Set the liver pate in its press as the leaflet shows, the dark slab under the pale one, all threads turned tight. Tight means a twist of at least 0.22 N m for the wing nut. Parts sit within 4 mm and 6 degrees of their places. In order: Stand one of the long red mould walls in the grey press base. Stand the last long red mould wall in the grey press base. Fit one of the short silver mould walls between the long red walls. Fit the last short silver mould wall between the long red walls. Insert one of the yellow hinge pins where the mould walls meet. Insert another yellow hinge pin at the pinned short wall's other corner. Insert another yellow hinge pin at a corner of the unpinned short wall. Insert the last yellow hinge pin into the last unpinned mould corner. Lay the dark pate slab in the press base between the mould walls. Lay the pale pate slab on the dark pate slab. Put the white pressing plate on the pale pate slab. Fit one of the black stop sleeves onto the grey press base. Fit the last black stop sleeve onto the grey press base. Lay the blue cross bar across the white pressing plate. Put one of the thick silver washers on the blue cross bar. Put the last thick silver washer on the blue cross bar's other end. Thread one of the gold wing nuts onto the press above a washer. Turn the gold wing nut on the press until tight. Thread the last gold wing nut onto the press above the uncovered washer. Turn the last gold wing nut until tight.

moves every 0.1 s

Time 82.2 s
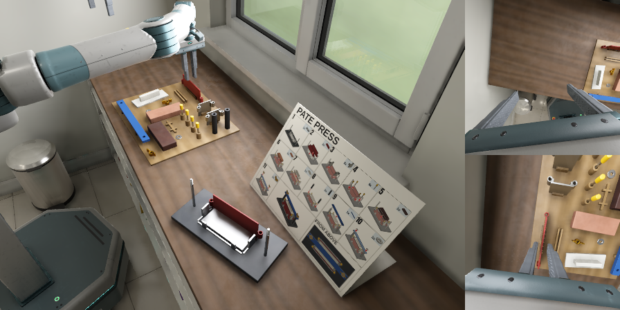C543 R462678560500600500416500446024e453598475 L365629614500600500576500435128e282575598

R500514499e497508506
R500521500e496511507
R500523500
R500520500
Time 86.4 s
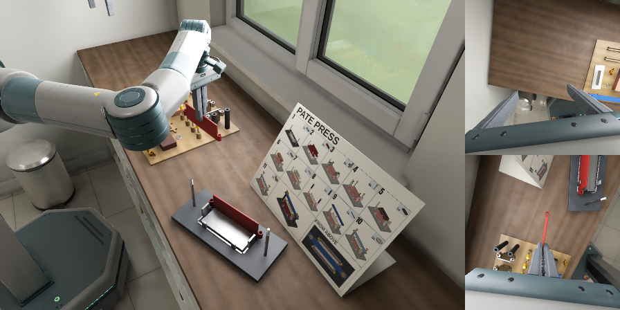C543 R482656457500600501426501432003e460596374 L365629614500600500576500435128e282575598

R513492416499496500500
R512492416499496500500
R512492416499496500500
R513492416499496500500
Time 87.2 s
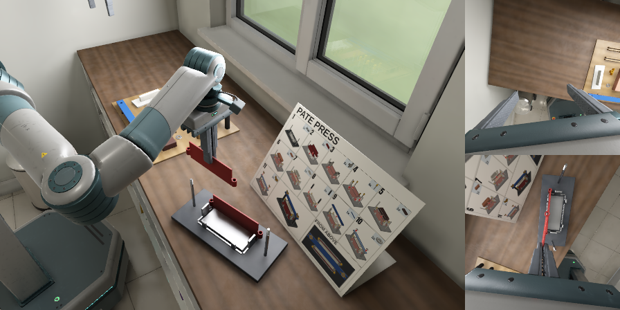C543 R492652405500600501433501426003e439611343 L365629614500600500576500435128e282575598

R512496418499496500500e470499473
R511511428499496500500e470490474
R509528442e473491478
R506544463499498499500
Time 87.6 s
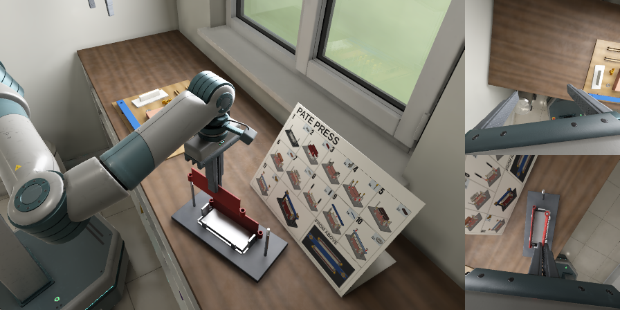C543 R497655383499600501436500423003e430610335 L365629614500600500576500435128e282575598

R503552480
R500550492
R499543498
R498531500
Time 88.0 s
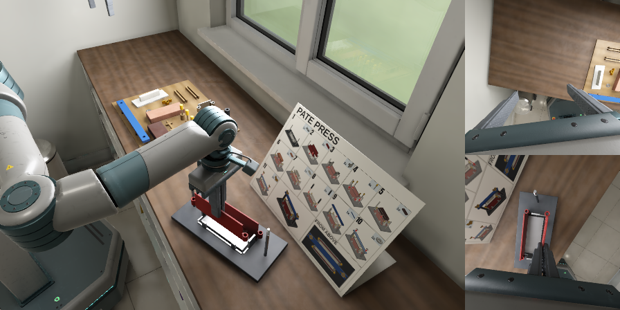C543 R498669378500600500437500423003e426610332 L365629614500600500576500435128e282575598

R498521500
R499511500
R499505500
hold
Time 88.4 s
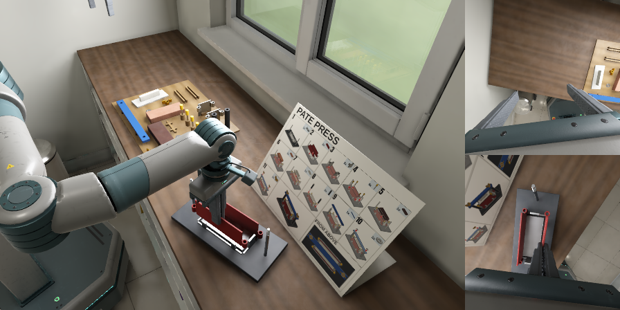C543 R498676378500600500437500423003e426610332 L365629614500600500576500435128e282575598

hold
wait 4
R498497501
hold
hold
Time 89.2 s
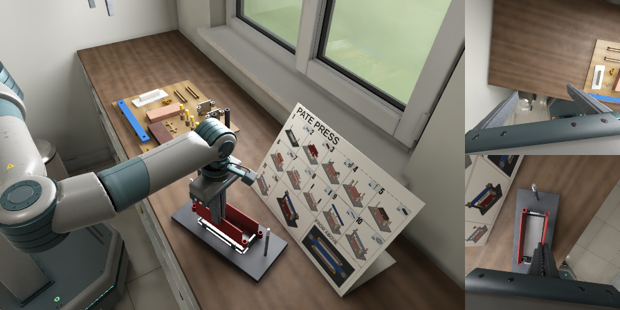C543 R498676378500600500437500423003e426610332 L365629614500600500576500435128e282575598

R499498500
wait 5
R499499500
R500500500
R500502500
R501503500500499500500
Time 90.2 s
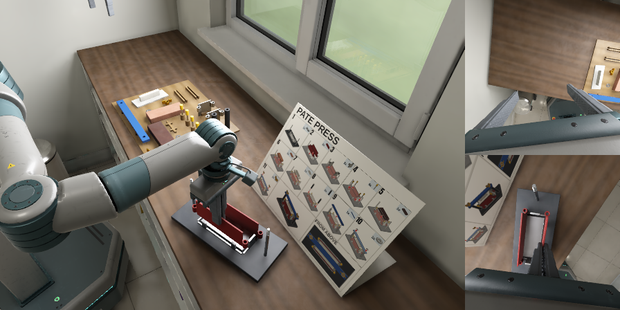C543 R498677378500600500437500423003e426610332 L365629614500600500576500435128e282575598

R501504500e504503503
R501505500
R500506500
R499506500
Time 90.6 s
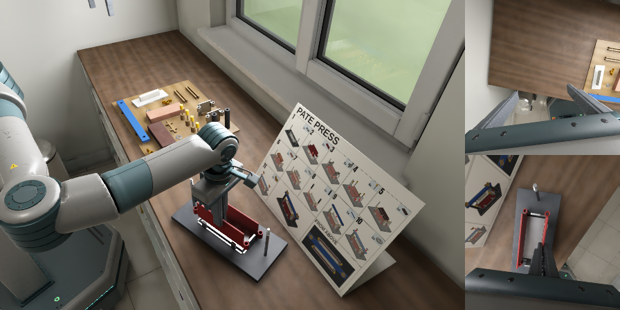C543 R499679378500600500437500422003e426610332 L365629614500600500576500435128e282575598

R499505500
R498505500
R498506500
R498506500
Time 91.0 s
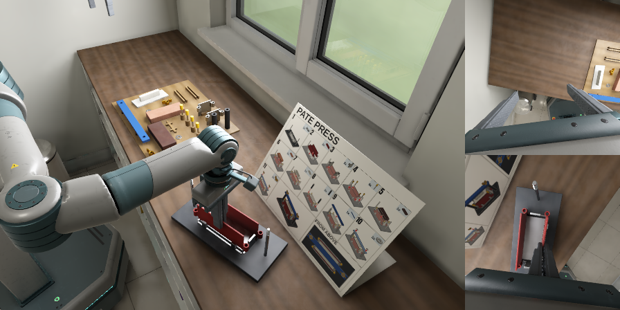C543 R499681378500600500437500422003e426610332 L365629614500600500576500435128e282575598

R499506499
R499505499
R499505500
R499505500
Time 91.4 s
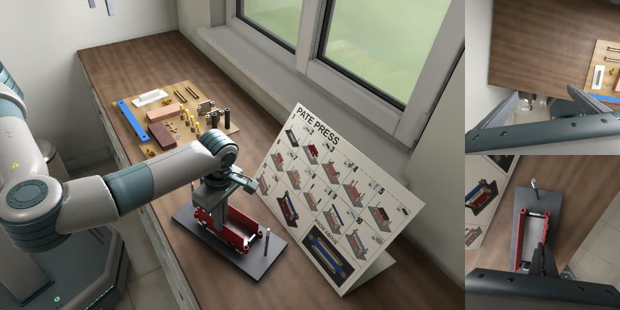C543 R499683378500600500437500422003e426610332 L365629614500600500576500435128e282575598

R498506500
R498506500
R498505500
hold
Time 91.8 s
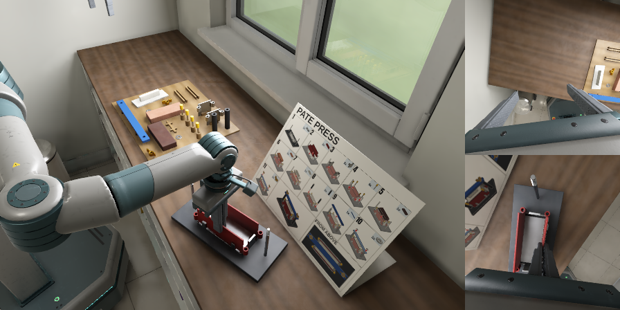C543 R498685378500600500437500422003e427610332 L365629614500600500576500435128e282575598

R499498500
hold
hold
hold
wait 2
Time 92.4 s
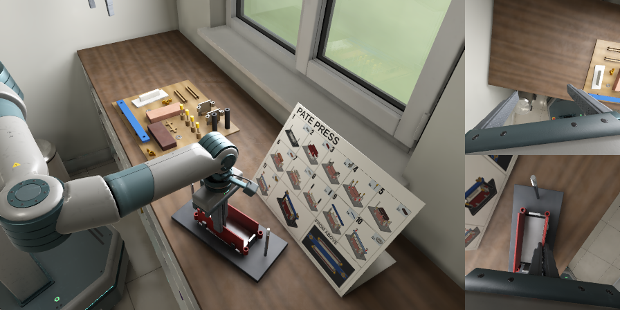C543 R499685378500600500437500422003e427610332 L365629614500600500576500435128e282575598

R499499500500500500521
hold
hold
hold
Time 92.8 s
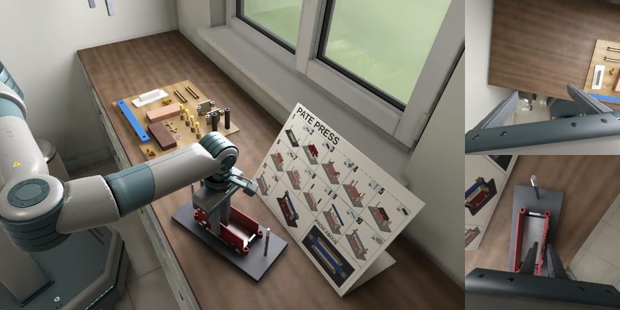C543 R499685378500600500437500422024e427610332 L365629614500600500576500435128e282575598

hold
hold
R498490500
R498479500
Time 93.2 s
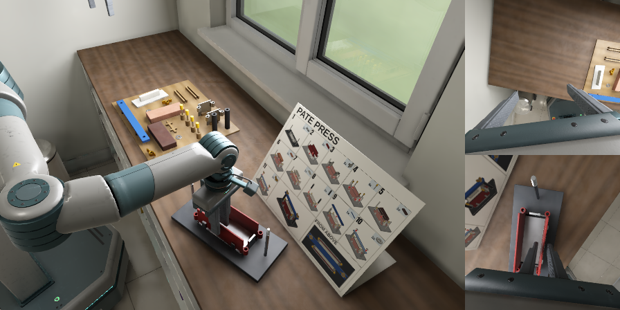C543 R499684378500600500437500422024e427610332 L365629614500600500576500435128e282575598

R498459502500501500500
R498445509500504500500
R497448530500512500500e515496511
R495461553500522500500e525496519
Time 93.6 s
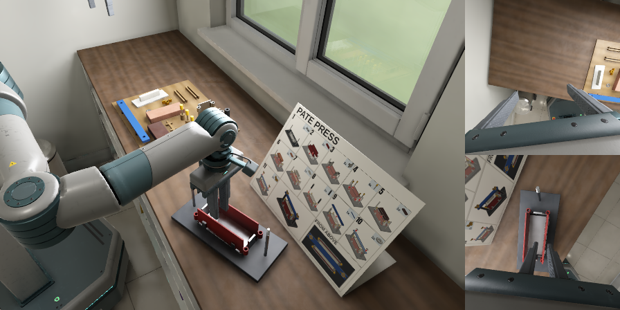C543 R498670382500600501433501426024e427609333 L365629614500600500576500435128e282575598

R494479571500530500500e533497527
R494490581500534500500
R493496585500535500500
R493498586500536500500
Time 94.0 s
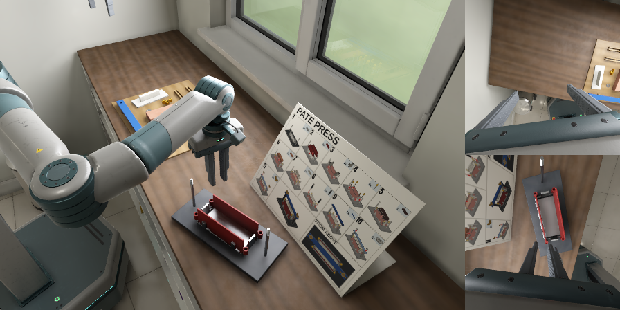C543 R496667407500600500411500454024e438607342 L365629614500600500576500435128e282575598

R492499587500536500500
R492499587501537500500
R492499587501537500500
R493499587501537500500
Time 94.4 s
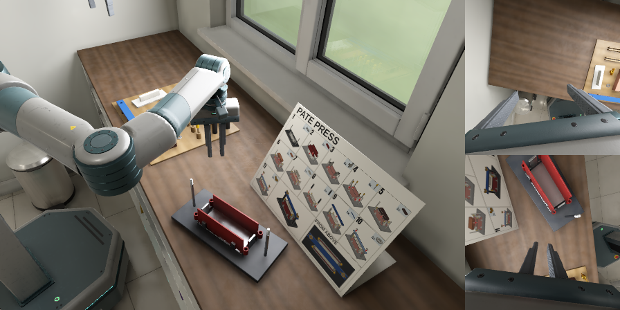C543 R494667433500600500400500491024e450604357 L365629614500600500576500435128e282575598

R493499587501537500500
R493499587501537500500
R492499587501537500500e533490573
R492499587500536499500e530492576
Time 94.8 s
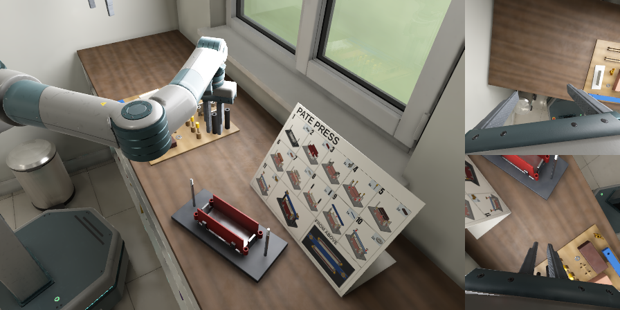C543 R492667460500600500404500530024e461602377 L365629614500600500576500435128e282575598

R493499587500536499500e526492579
R493499587500536499500e521493579
R493499586501536499500
R493500584501536499500
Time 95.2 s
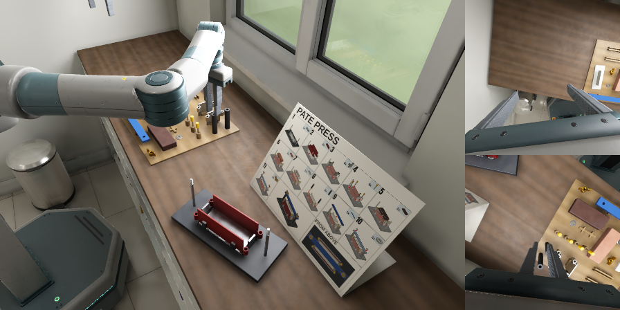C543 R489667487500600499422500563024e468600401 L365629614500600500576500435128e282575598

R493505577501532499500
R493513566501528500500
R495522545501519500500
R497528526501512500500
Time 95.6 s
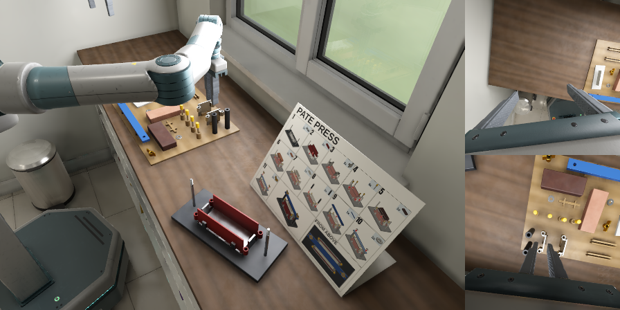C543 R487671506500600500443500582024e470600422 L365629614500600500576500435128e282575598

R499526511
R499521504
R499512501
hold
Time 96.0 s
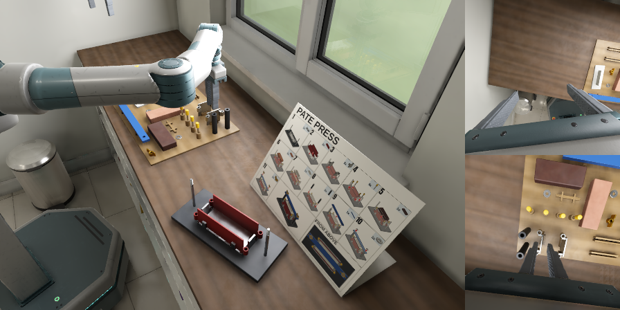C543 R487678508500600500446500584024e469604424 L365629614500600500576500435128e282575598

hold
hold
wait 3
R499505500
R499512500
